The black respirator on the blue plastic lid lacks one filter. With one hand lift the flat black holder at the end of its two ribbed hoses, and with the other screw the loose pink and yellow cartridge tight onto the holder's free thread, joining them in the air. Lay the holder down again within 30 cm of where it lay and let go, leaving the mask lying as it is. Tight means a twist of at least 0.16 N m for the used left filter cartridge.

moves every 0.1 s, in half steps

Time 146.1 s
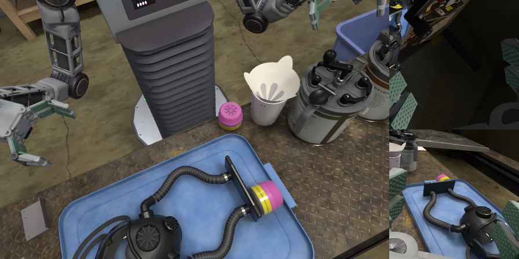C560 R416608309595519476475505403112e368664398 L575591367472513405584456469112e552662470

R500498502500500500460 L498498502500500500487
R514500500502502502460 L487500498503500495500
R538504497505504505460 L472504491510500490500
R568510496508508513460 L452506482519500482500
R594514494513512518460 L439510476528500473500
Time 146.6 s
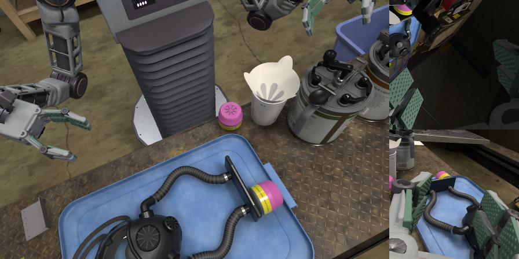C560 R426610308593526473470508405058e368663397 L568592364474525407580452465099e556660471

R606516492518514523464e493490463 L435512475535502467500e590446490
R606516492521518525500e495484446 L437512479537504467500e599430476
R594516494519520525500e496482440 L444512483535504469500e596424467
R582514496518520523500e501480435 L453510488534506472500e586422460
R572510495516518522500e510478431 L457508489530506474500
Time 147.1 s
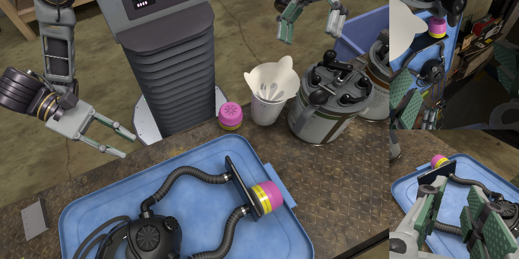C560 R452615305580550466453516413030e367659384 L554596358483559421564445446099e580643465

R568508494516518520500 L462506490528508477500
R562510495513518518500 L464508492527508479500e535448433
R562510495513518518500 L466506492527508481500e521458421
R564508495514518520500 L462506492527510481500e514456418
R564508495514520520500 L464508492529510481500e508454419
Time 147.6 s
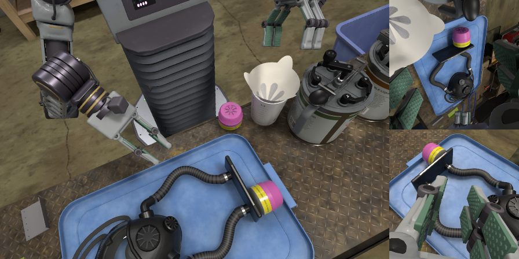C560 R469618303563568462437517424030e375653366 L545599355492579439550450429099e589628448

R564508497511520518500 L462510492529510481500
R562508497509518517500 L464508494527510483500
R558506496509518517500 L465506496526510485500e494460434
R556506496509518517500 L465506496526510485500e505442446
R560508496509518515500 L465510496526510487500e513424459
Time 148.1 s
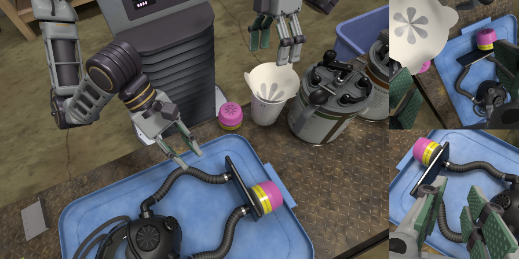C560 R486621301544580460422513438030e392646353 L535602353501592462536464414099e589616429

R564510495509518515500 L463512496528510487500e513416461
R564510495509518515500 L463514496528510487500e505416459
R574516493507518517500e571454465 L457520495530512489500e496420454
R586524491507520519500e563432454 L451528496536514488500e485420448
R585536487507520517500e553424452 L443540500536516488500e476428445
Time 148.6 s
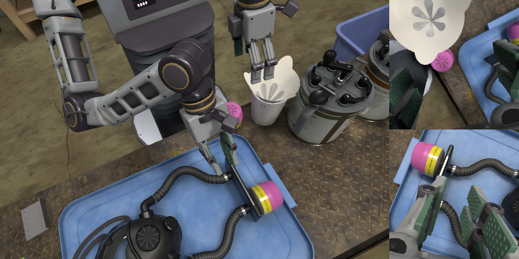C560 R507627299524589461411503454030e412635344 L525609352511599490523488403099e590594417

R575548485504518513500e540430462 L439554501531514491500e471440448
R554554486503512508500e521448472 L438576505521508494500e477454463
R527548489e499470482 L444590508510504498500e486462480
R505534493e486490490 L459600511502502500500e495474493
R500512498e491496495 L475596510e500502498
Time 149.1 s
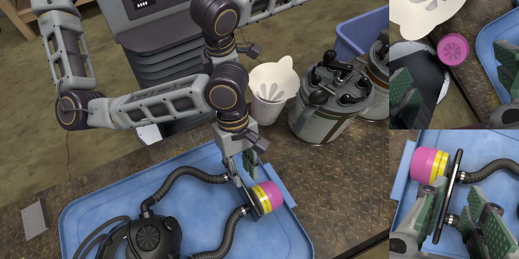C560 R517638296516591461408499461030e416624337 L512629353515599503517501402099e585582409

L487582508e503524504
L497560505
L500532502
L501514504
hold
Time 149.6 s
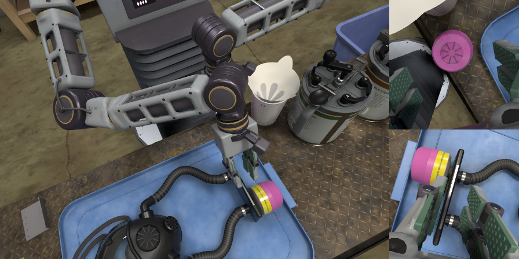C560 R517639296517591461408500460030e415623337 L511643353514599503517500401099e585586410

hold
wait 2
R498496502
R496494503 L496494503
hold
hold
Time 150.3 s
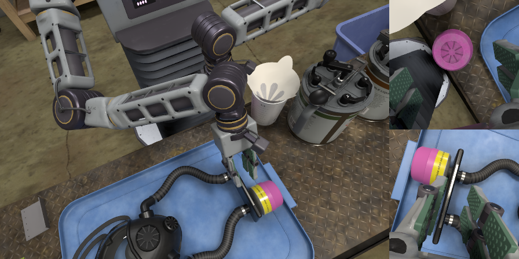C560 R516638296517591461408500460030e415623337 L511642354514599503517500401099e585586410

hold
R502506502 L500510502
R504518501e499494496 L503522506
R506532499e492486491 L505536507
R505536495e490484490 L507544507
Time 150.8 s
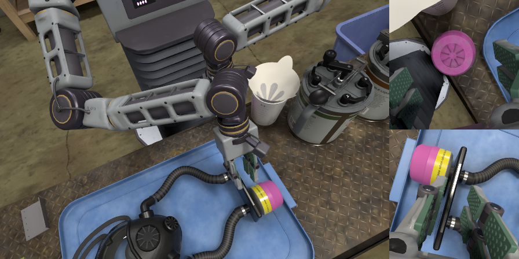C560 R518643295517591461408500460030e414622336 L512648354514599503517500401099e586588411

R505540493e492486491 L507550505
R503542491500502500500e495496497 L505548505
R501536494 L505544503
R502528498 L505536503
R502520498 L504524501
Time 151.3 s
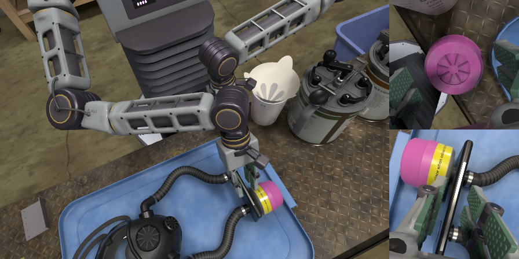C560 R519653293516591461408500461030e413621336 L514660355514599503517500401099e586593412

R500514500 L502516502
R498506500 L500506502
L498500502
hold
hold
R498496502500500500470 L498496500500500500460
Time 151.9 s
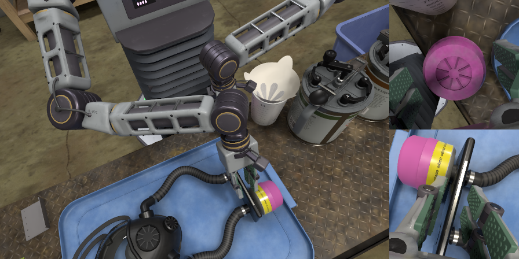C560 R519655293516591461408500461030e413622336 L514662355514599503517500401099e586594413

L498496500500500500460
L498496500500500500460
L500498502500500500460
L500498502500500500460
L500498502500500500490
L498498502500500500490
L498498502500500500490
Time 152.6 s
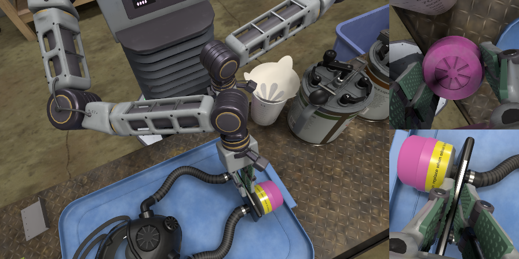C560 R519655293516591461408500461012e413622336 L514662355514599503517500401073e586594413

hold
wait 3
R496482499 L496474501
R489468498500500498500 L491448497
R483452495500500488500 L488418488
R477448494500502480500 L486404478498492500500
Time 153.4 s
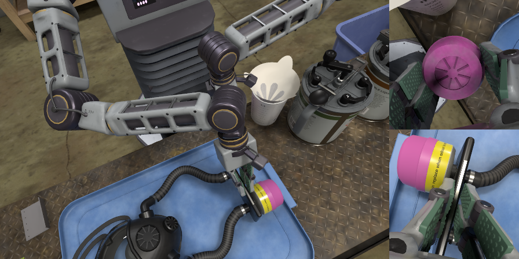C560 R518650293519590462408503461012e410621335 L513653354514599503517500401073e586590411

R474452490501504473500 L486408468492466503500
R474462490503504471500 L487424462490438510500
R474468490505504469500 L493440459488420514500
R474472492505504469500 L495450458486414515500
R474474492505504469500 L495456460489412516500
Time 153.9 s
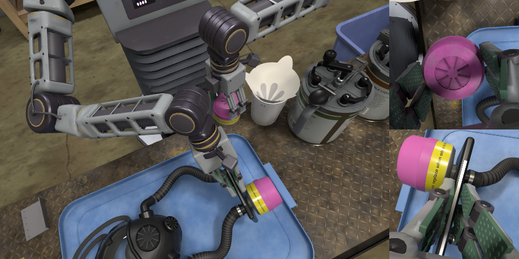C560 R511641290541584464411529464012e395625337 L511634344504600499566496425073e584586409

R474474492505504469500 L495460460491410518500
R474476492507504468500 L497464460495410519500e497496496
R474480492507502468500 L497466462498410521500e500498500
R474480492509502468500 L495466462500408522500e500502500
R474480492509502470500 L496468464502410524500e500502500
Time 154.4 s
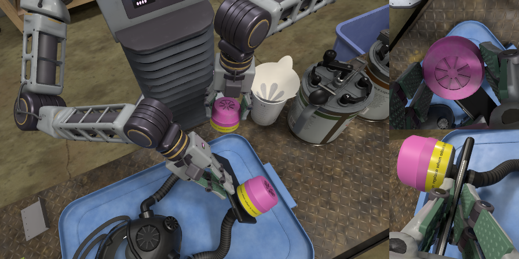C560 R504636287563571468423555469012e380630342 L510625333489599492599510499073e584585409

R475482494509500470500 L496468464504410524500
R474480492509500470500 L498466466508412525500
R472480493511500470500 L498466466511412527500
R470482491511500470500 L498468464513412528500
R470482491511500470500 L496466464515412530500
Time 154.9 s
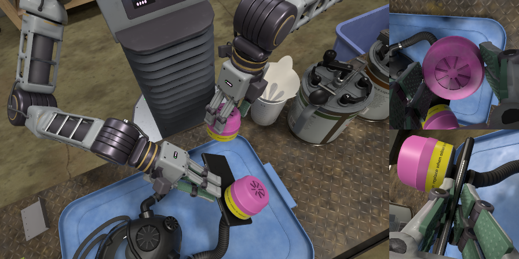C560 R497633285580554475440576476012e369634349 L509617323475596486564527572073e584586408

R468480491513500469500 L498466464518414531500
R468480491511498472500e482520527 L497466462520416531500
R468480489510498474500 L497464460524418532500
R472482493509498480500 L494464454526420532500
R479484494506498487500 L491468451526422534500
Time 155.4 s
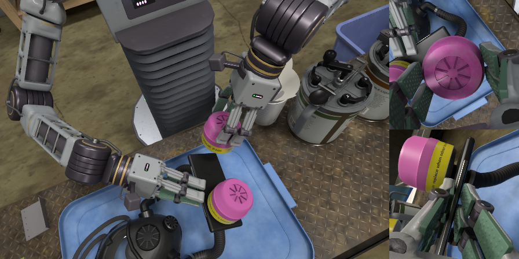C560 R488629281591537481459590483012e363637356 L508609311461590480488517598073e581585405

R490488500 L483484450526428532500
R498492502499500496500 L478502453525438528500
L478516467518458519500
L481522485506480509500
R501494504 L489516498
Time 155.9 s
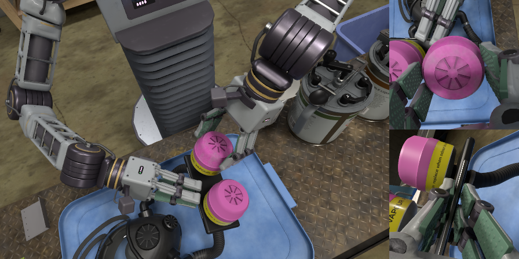C560 R487628281592536482462591484012e362638356 L502611300453585476444493583073e576587400

hold
L503496504500500500500
hold
L501498504
L503506506503492504500
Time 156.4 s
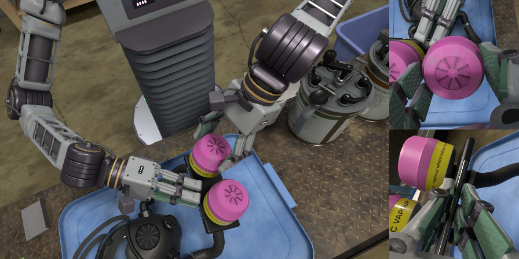C560 R487628281592536482462591484012e362638356 L502612300453585476444493582073e576588400

L507514505507482507500
L509518506510478508500
L507518507507480507500
L503514504505488503500
L498508502
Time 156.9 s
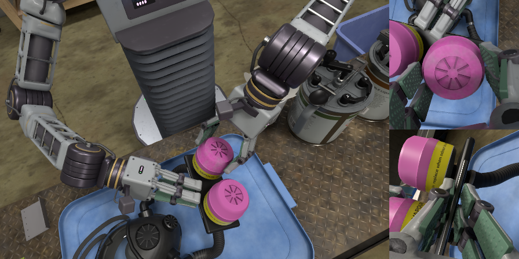C560 R487628281592536482462591484012e362638356 L504616301453584474433485572073e578591403

L494504503
L496504503
L498504502
L500502502
L500500502
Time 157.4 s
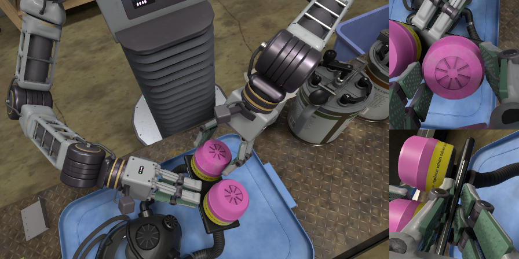C560 R487629281592536482461591484012e362638356 L503619301452584474433484572073e578591402

hold
hold
L500498502489520496500
L500498502480542491500
L500498502474558490500
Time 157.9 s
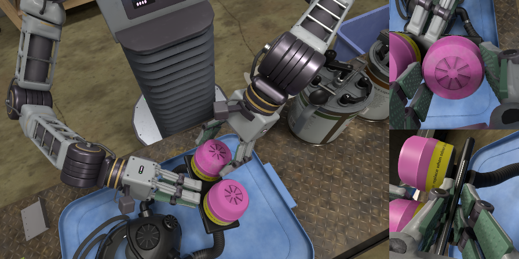C560 R487628281592536482461591484012e362638356 L503619300450583476448494585073e577592402

L498498502470564489500
L498498502467566487500
L499498504467570487500
L498498502467570487500
R502492502502500498500 L499498504467570487500
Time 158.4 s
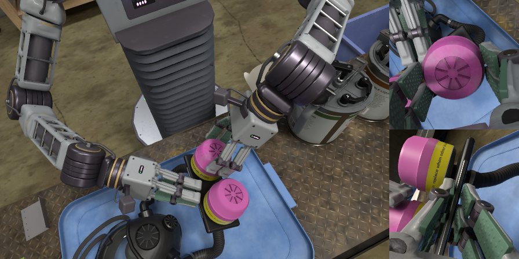C560 R487628281592536482461591483012e362638356 L503619300447583484508523597073e574593399

L499498504467570487500
R502494500504498497500 L499498504467572487500
R504494499 L497498505467574485500
R504492497504498497500 L499498504467574485500
R504492497504498497500 L499498504467574487500
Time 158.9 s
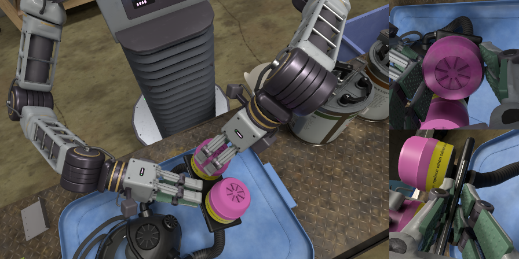C560 R488629281592537487461591483012e363637355 L503619299450586493567544560073e570592395

R504492497504496497500 L499498506467574487500
R504492499504496497500 L499500506467576485500
R504492497504496497500 L499500506465576486500
R504492497504496499500 L499498506465578486500
R504494497506496499500 L499498506465578484500
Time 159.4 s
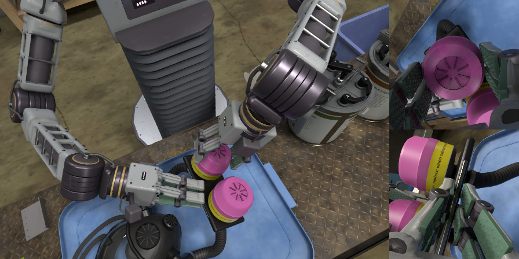C560 R489629281592538493461590483012e366637353 L502619299458590496590542488073e566590392

R504494497506494499500 L499498506465578484500
R504494497506494499500 L501500506465578484500
R506492497506494499500 L503498506463582484500
R506494499506494497500 L503498508463582484500
R504492499506492497500 L501498506463582484500
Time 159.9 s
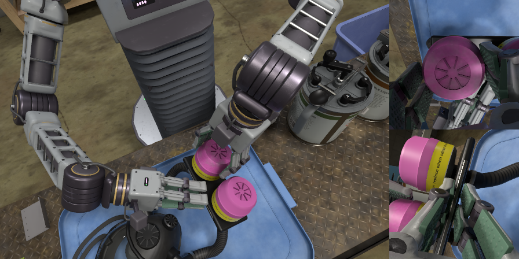C560 R490630280592539500461591483012e370636350 L502619300466594493564518426073e566588392

R504494499506492499500 L501500506465580484500
R504492501506492499500 L501498506465582484500
R504492501506494497500 L503498506463582484500
R502492502504494497500 L501498506463584484500
R503492504504494497500 L503500506465582484500
